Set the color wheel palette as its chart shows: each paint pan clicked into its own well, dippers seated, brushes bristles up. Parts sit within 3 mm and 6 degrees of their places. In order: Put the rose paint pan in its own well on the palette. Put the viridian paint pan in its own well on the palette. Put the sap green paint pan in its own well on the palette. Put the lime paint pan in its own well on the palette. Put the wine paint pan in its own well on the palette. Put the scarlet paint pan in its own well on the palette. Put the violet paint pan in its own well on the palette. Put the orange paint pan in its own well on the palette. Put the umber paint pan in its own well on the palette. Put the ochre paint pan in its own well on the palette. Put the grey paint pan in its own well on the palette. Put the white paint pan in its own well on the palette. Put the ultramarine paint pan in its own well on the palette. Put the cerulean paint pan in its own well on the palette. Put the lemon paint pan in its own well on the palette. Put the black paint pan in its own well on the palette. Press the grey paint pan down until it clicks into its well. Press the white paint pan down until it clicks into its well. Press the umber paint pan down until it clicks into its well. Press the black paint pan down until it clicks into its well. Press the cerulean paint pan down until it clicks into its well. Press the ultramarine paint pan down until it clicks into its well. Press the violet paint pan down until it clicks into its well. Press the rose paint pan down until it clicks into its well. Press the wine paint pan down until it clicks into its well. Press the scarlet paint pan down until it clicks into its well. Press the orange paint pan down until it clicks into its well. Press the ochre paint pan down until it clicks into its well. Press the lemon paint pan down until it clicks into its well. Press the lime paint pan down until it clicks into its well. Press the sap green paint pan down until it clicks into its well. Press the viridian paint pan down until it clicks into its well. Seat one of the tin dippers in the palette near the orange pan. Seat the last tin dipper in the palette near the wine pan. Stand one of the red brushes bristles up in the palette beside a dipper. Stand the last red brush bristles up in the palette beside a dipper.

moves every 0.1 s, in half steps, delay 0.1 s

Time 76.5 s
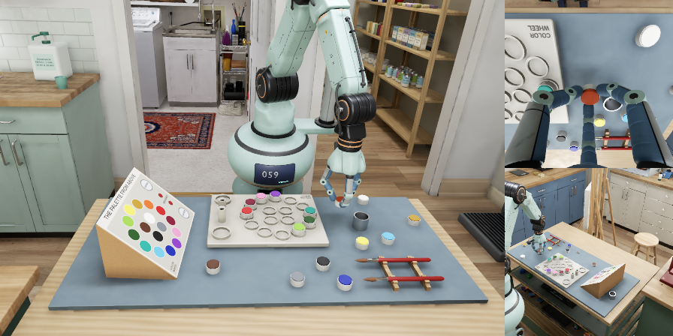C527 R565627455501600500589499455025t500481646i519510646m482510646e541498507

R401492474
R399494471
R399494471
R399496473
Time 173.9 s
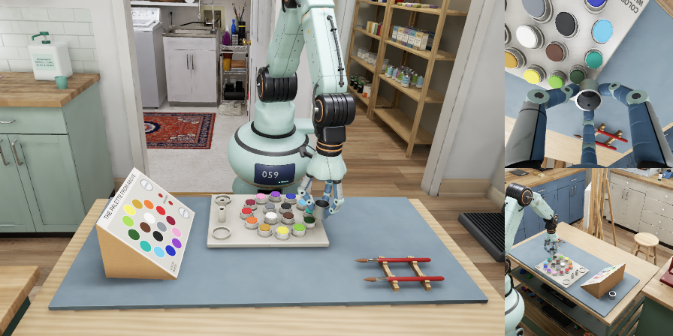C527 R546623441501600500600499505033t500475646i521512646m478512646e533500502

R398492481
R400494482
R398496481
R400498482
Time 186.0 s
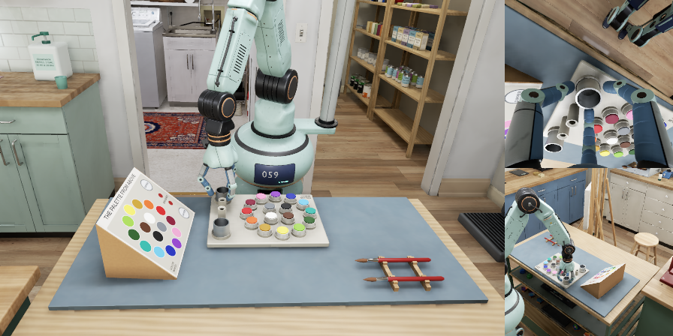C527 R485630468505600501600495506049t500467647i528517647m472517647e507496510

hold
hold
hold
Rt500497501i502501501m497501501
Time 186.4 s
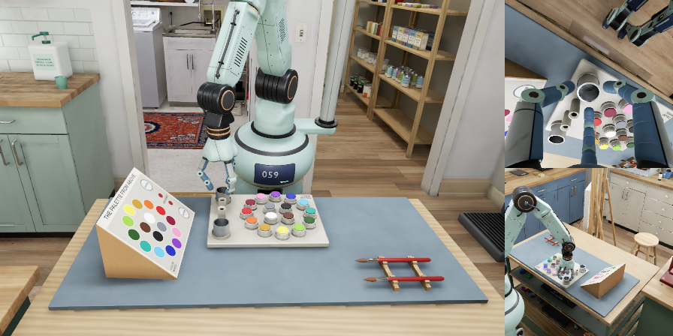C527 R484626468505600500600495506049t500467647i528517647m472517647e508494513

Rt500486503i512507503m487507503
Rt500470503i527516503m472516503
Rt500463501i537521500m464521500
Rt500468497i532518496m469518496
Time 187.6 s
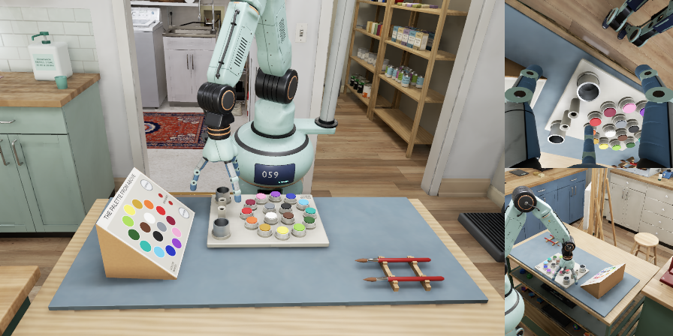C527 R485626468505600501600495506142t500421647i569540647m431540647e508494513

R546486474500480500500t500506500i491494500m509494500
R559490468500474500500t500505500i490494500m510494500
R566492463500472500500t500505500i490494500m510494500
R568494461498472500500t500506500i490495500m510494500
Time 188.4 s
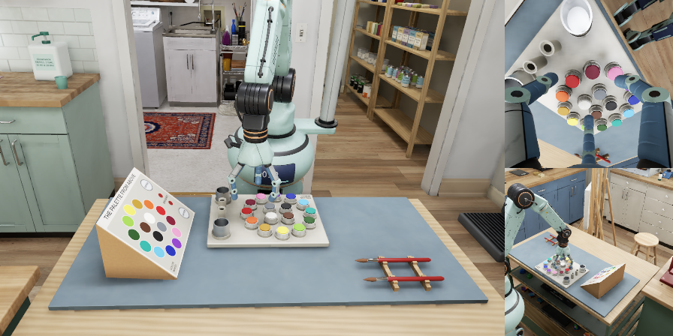C527 R509622454503600502591496541088t500442647i543525647m457525647e518494510

R568502461498472500500t500509500i490494489m510494489
R568502463500472500500t500508500i489494489m510494489
R568504461500470500500t500512493i490495493m510494493
R568504461498470500500t500512489i490495496m510495496
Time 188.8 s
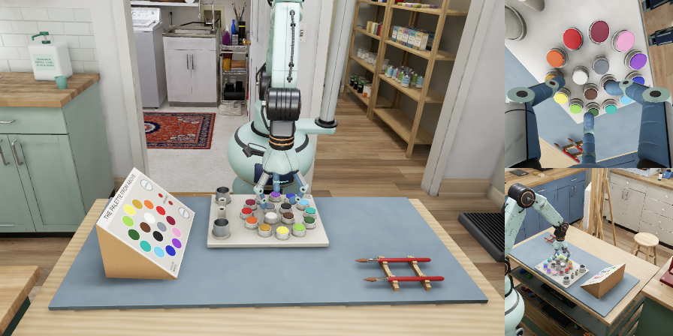C527 R524623446502600503580497559061t500453647i530517636m470517636e524497505

R568506461498472500500t500512488i492495499m508495499
R568506461498472500500t500511492i495497500
R568506463498472500500t500509496i497498500m503498500
R568506463498472500500t500507498
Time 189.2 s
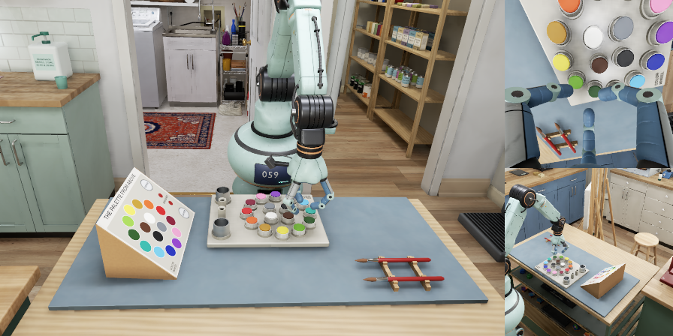C527 R539624438501600502565498576035t500468634i520511633m480511633e530502499

R568506461500472500500t500505500
R568506461500470500500t500505500
R568508461498470498500t500503499i499499499m501500499
R568508461498472498500t500504498i496498498m504498498
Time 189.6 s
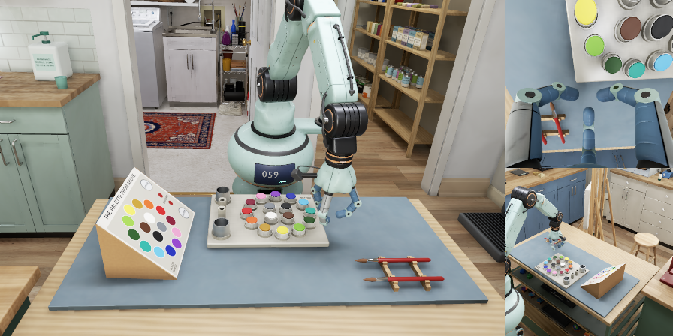C527 R552625430500600502550498587029t500475633i519511633m481510633e537507493

R568510463498472500500t500502500i499500500m501500500
R568510461498472500500i501501501m499500501
R568510461498472500500t500500501i502501501m498501501
R568512463498472500500
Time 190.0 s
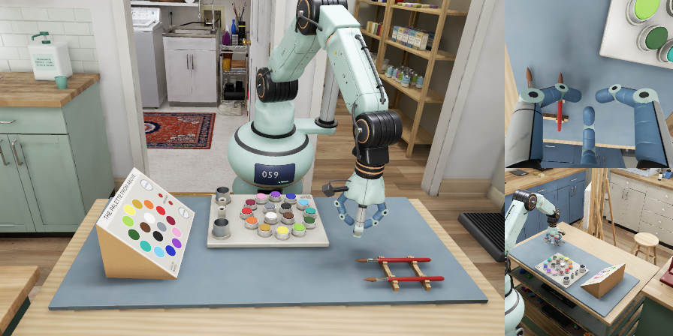C527 R568627422500600502529498596023t500479632i516510632m483510632e545515488

R566514463498472500500
R559516466498472500500
R551516471498474500500
R535514481498480498500
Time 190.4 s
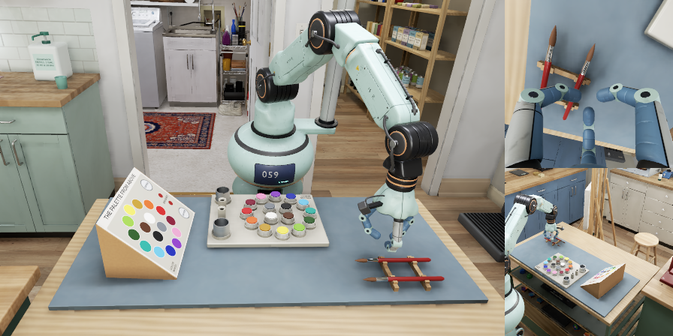C527 R584630413500600501505499600025t500479633i518511633m482510633e553526482

R522512489500488498500
R509510495500494500500
hold
R500502500
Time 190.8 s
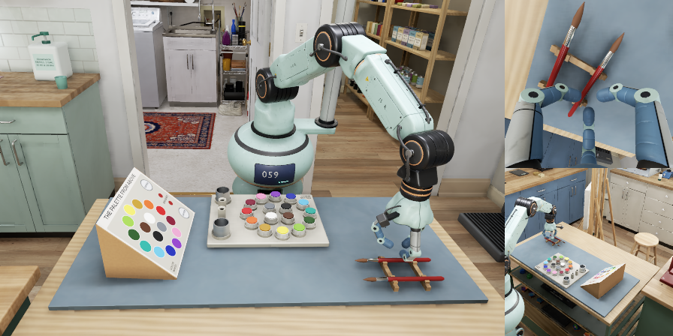C527 R589633410500600501494499600026t500479633i518511633m482510633e556531480

hold
hold
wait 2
R496516499
R492532501500502500500
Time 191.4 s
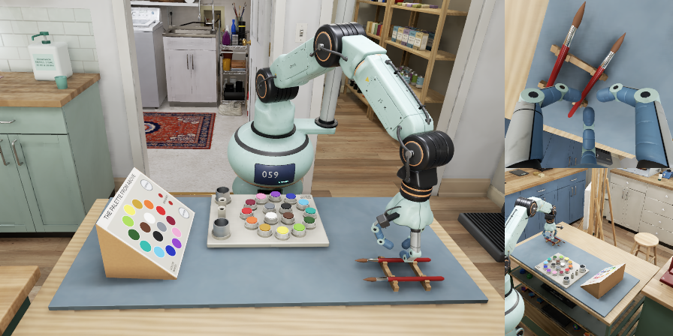C527 R589633410500600500494500600026t500479633i518511633m482510633e556531480

R494538501
R498534500t500505500i496497500m505498500
R500522500
R502514500t500505500i497498501m504498500
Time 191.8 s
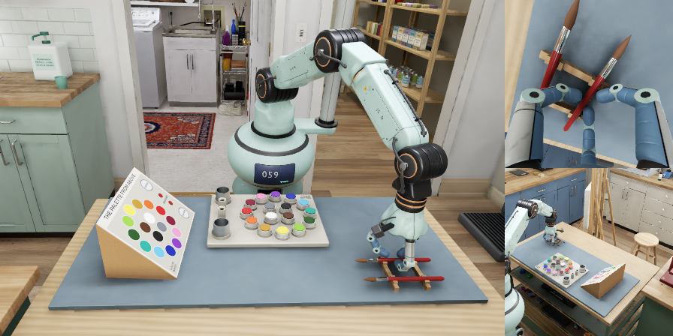C527 R588640410500600501495499600022t500482633i517510631m484510633e556534478

Rt500504500i497498502m504497500
Rt500504500m504497500
Rm503498500
Rt500499499
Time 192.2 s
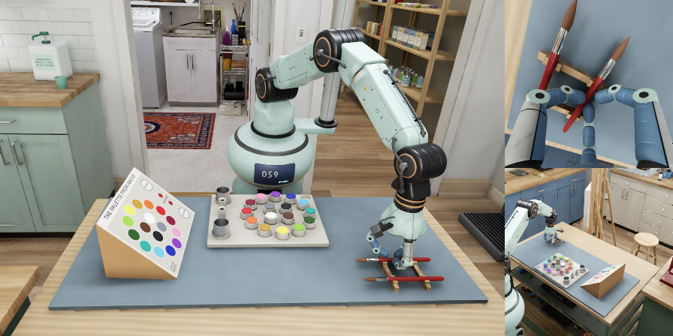C527 R588640411499600501495499600015t500486633i516509630m487507633e556535478

Rt500498499
hold
Rt500502499i500500501m503498498
Rt500504499i498499500m504497497
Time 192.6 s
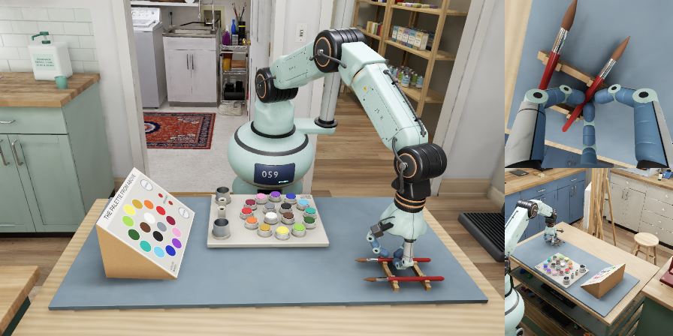C527 R588640411499600501495499600015t500485632i516509631m489507633e556535478

hold
Rt500503499
hold
hold
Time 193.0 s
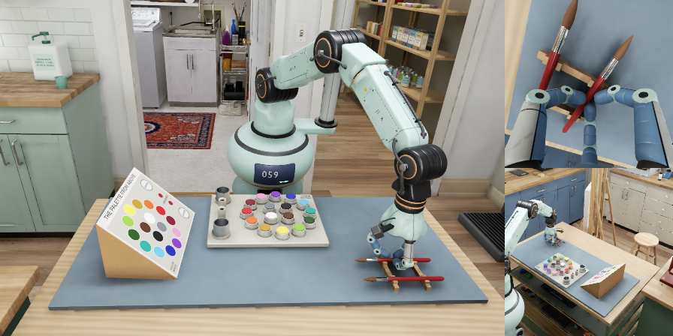C527 R588641410499600501495499600011t500487632i514509630m492507631e556535478

R500500500500500500500
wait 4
Rt500501499m499498499
Rt500498500i502500501m496500500
Rt500495501i502500502m493501501
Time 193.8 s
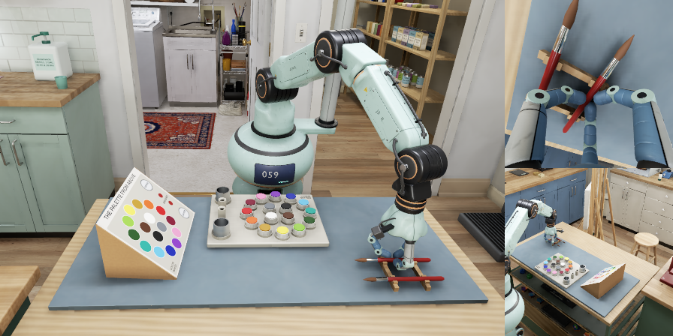C527 R588641410499600501495499600011t500486632i513509630m492508631e556535478

Ri503501502m492502501
Rt500496501i503501503m493502502
Rt500499500i503501503m497501501
R500506500i504501503m499500500
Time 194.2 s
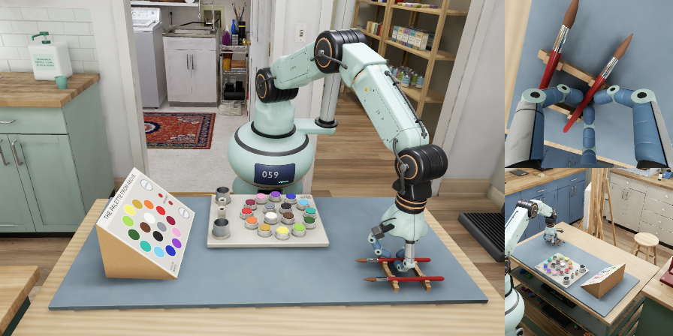C527 R588641410499600501495499600019t500482633i514509631m485509632e556535478

R500512500500500498500t500505500i500499502m503498500
R500512500t500506500i498498502m505497500
R498506498i497497500
Rt500500499i499498500m501499499
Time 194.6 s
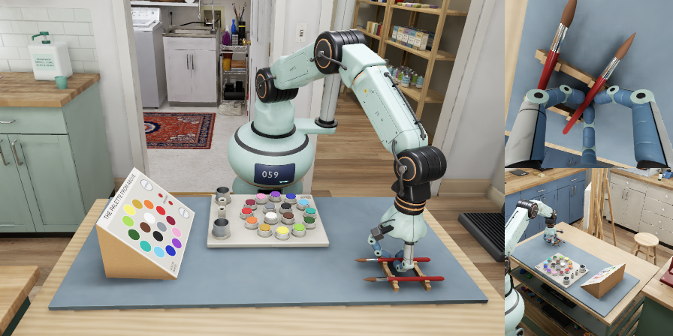C527 R588642411500600501495499600015t500485633i513509632m486508633e556535478

Rt500502498i499498498m502498497
Ri499497498m503498497
Rt500503498
Rm502498499
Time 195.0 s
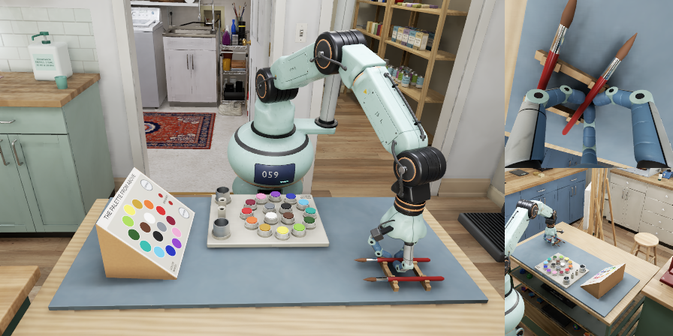C527 R588642410500600501495499600013t500485632i511509631m488508632e556535478

hold
hold
hold
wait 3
R500492498
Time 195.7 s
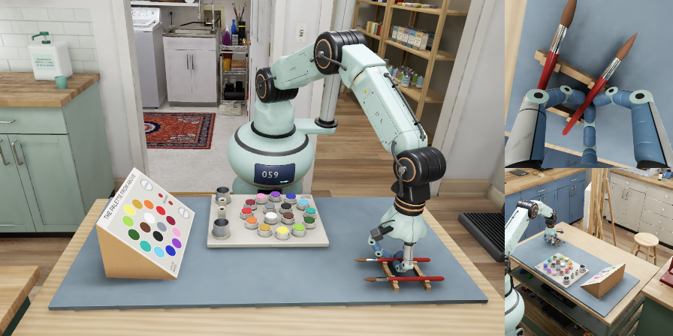C527 R588642410500600501495499600012t500486632i511509630m489508632e556535478

R500482500
R492476503500500502500i500498501m500498500
R479476509499500508500t500502499m501498499
R459470518499500518500i500498500
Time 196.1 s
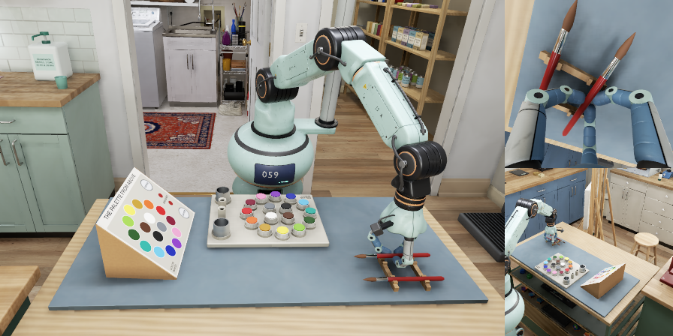C527 R587638411499600500495499600012t500486632i511508631m489508632e556533479

R439466528500500526500
R429466532499500532500
R422466535499498536500i499498499
R422468535499498538500
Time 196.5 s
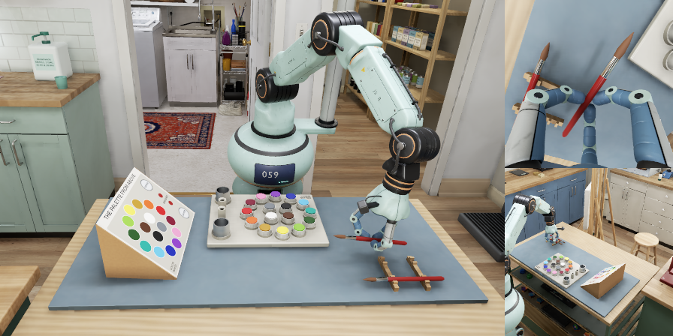C527 R573631417479598499495500600012t500485632i511508631m489508632e554525483

R420470535499500538500
R420472537501500538500
R418472537500500540500
R418472535498500540500
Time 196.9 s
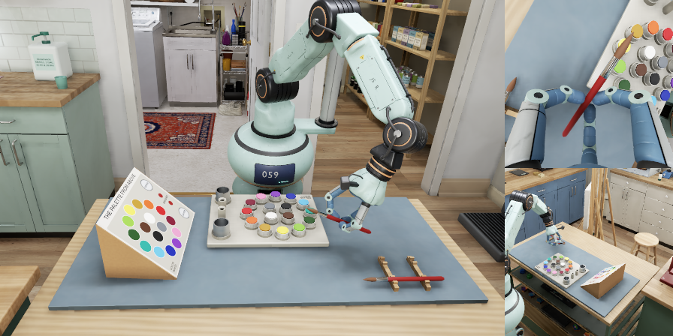C527 R555624424453588498494499600012t500485632i511508631m489508632e552518488

R418472537498500540500
R418474537499500538500
R418476537499500538500
R418476537500500540500
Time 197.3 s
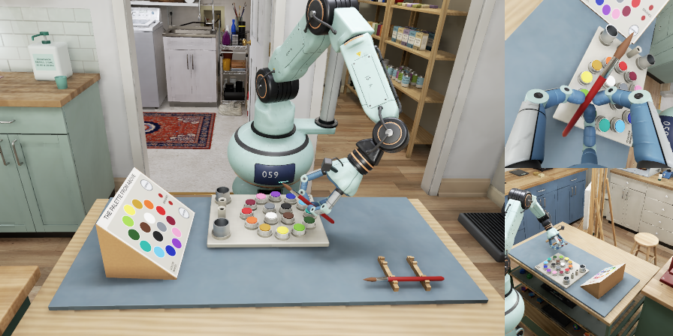C527 R536618432430572496494499600012t500485632i511508631m489508632e551514491

R418476537500502540500
R416478536499502538500
R416478536499500538500
R416480536499500538500
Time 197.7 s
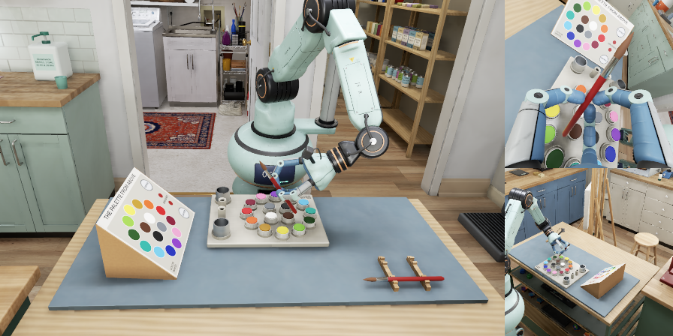C527 R517612440413549496495499600012t500485632i511508631m489508632e549513491

R416480536499500538500i498498498
R416482536499500538500
R416484536501500538500
R420486535499500536500
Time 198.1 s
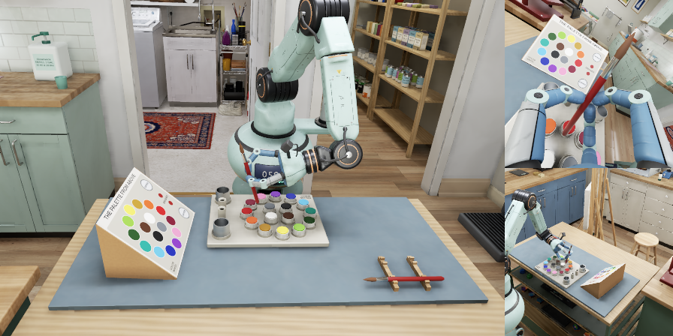C527 R498607448403523495495499600011t500485632i511508631m489508632e545515488

R426490534499500534500
R444498526500500526500
R464506515499500518500
R483506508499500510500i500499500m500498500
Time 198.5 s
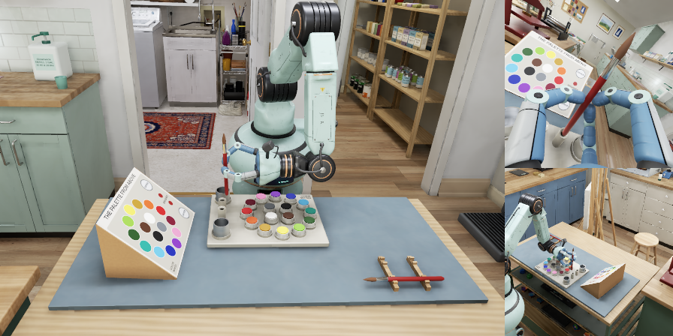C527 R485605454400503495495498600011t500485632i510508631m489508632e540520482

R495504503499500504500
hold
Ri501499500m501498499
hold
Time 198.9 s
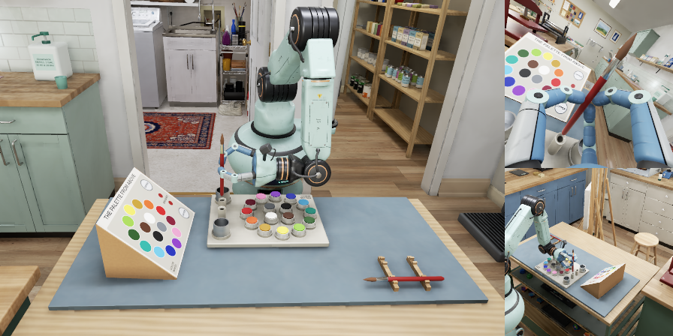C527 R483605455400498495495498600012t500485632i510508631m488508632e539523480

hold
hold
R502506500
R502512500502500498500
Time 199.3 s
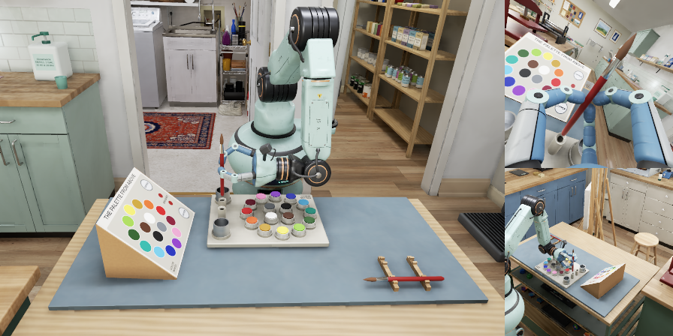C527 R483605455400498495495498600012t500485632i511508631m489508632e539523480

R500518500
R500522500
R500532500
R500540500
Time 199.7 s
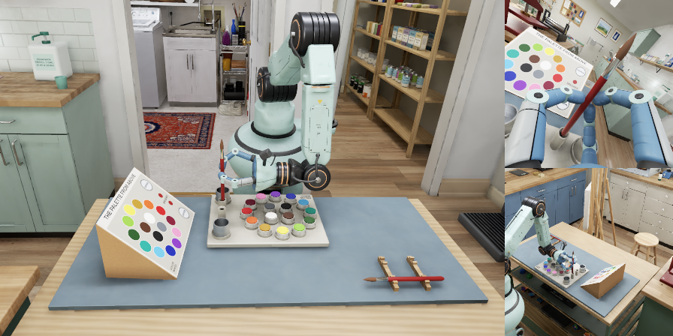C527 R483610455400499495495497600012t500485632i511508631m489508632e539526478

R500540500
R500532500
R502520500
R500510500
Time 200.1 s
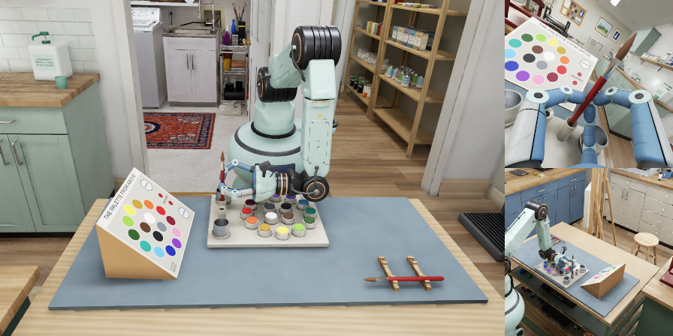C527 R483618455400498495495497600012t500485632i511508631m489508632e540533474

R500504500
hold
hold
Rt500501500i500498500m501499500
Ri500499500m501500500
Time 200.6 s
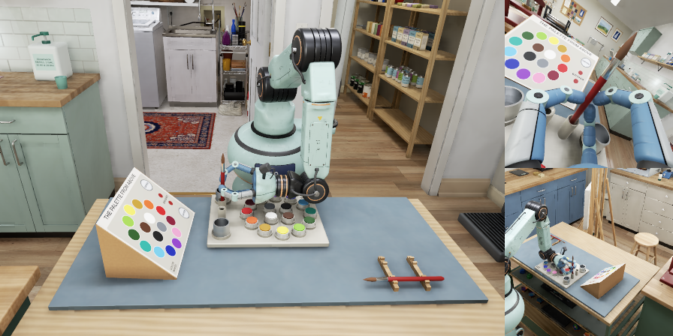C527 R483619455400499495495497600012t500485632i511508631m489508632e540534474

Rt500499500i501501500m499500500
Rt500498500i502502500m497501500
Rt500498499i502501500
hold
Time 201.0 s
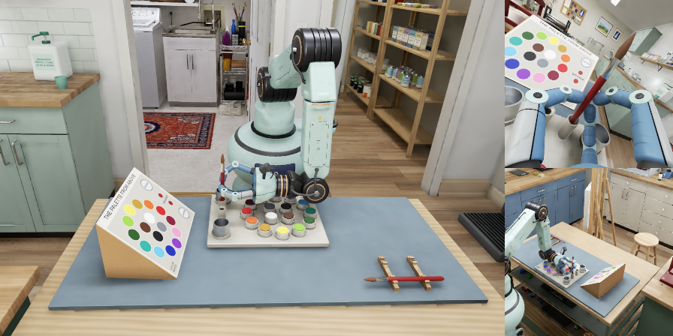C527 R483618455400499495495497600014t500484633i512509631m488508632e540534474

Rt500498500i502501500m497501500
R500496500t500498500i503501501
R502492500
R504492501t500499500i503500501m498500500
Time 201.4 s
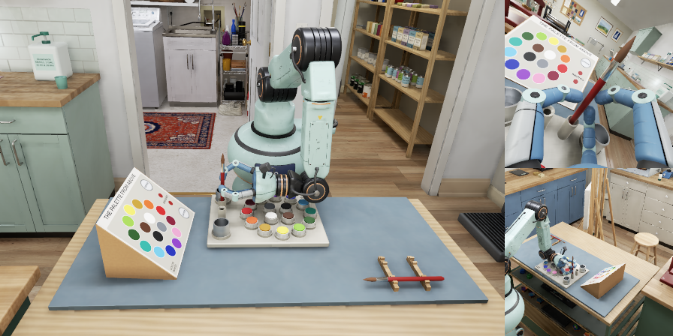C527 R483618455400499495495497600020t500481632i514510631m485510632e540534474

R510494499
R520492499501500496500
R535490499499500492500t500498500i502501500m498501500
R557488494500500484500
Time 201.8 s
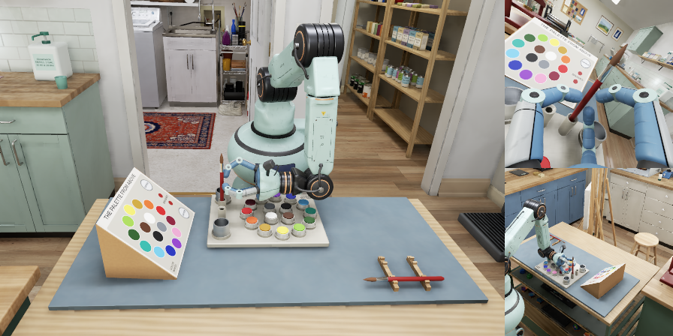C527 R486616454400501495495497600022t500481632i517510632m483510632e542531476

R579486485501500476500
R589490472501502468500
R590496462501502464500
R587500456501500462500
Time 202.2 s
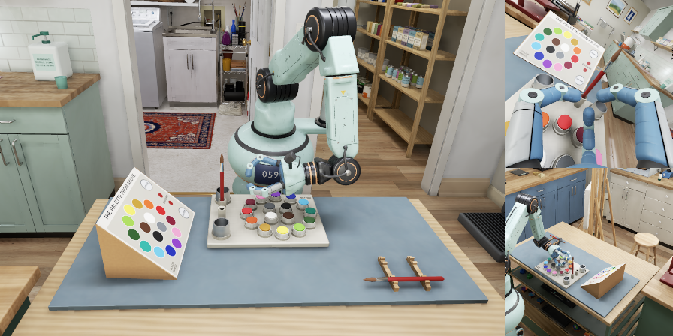C527 R504615450402521495495498600026t500479632i518511632m482510632e549523483

R584502451501500462500
R584504449501500462500
R582506449501500464500
R580508447501500464500
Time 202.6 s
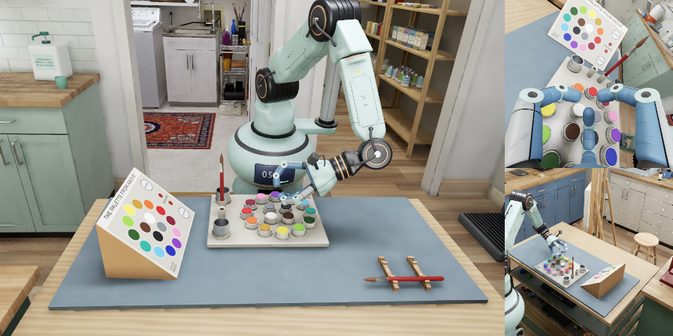C527 R523616440412547496495498600026t500479632i518511632m482510632e552518488

R580510447501500462500
R578510447501500464500
R581510445501500462500
R579512445501500462500
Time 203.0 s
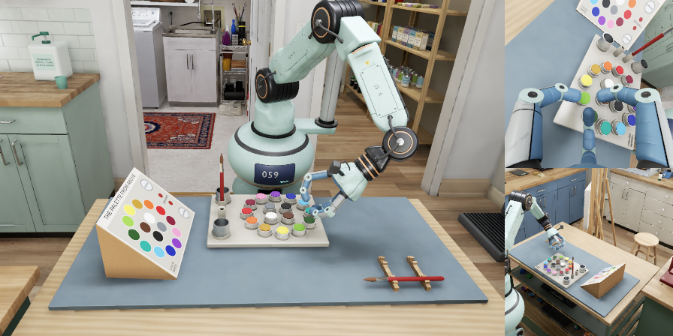C527 R541619428428569497495498600026t500479632i518511632m482510632e554519488

R576514446499500464500
R575514444499500464500
R575514444501502462500
R575516444501502462500
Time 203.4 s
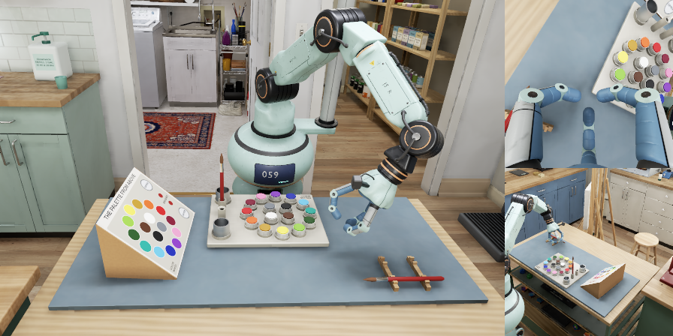C527 R559622416450586498494499600026t500479632i518511632m482510632e556524485

R575518444501500462500
R575520444501500462500
R575522444501500462500
R570526445499500464500
